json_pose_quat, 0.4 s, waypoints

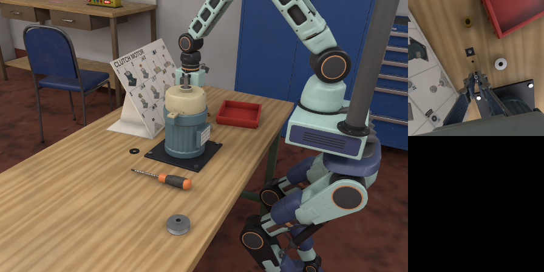R 489 35 49, 0 0 -100, -100 2 0, 9. Base. Camera -41 1136 606, 35 -82 -46, -91 -41 4
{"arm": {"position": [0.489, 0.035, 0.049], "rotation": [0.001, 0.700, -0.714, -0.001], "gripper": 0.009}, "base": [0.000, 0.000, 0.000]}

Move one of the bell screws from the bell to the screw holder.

{"arm": {"position": [0.490, 0.035, 0.032], "gripper": 0.000}}
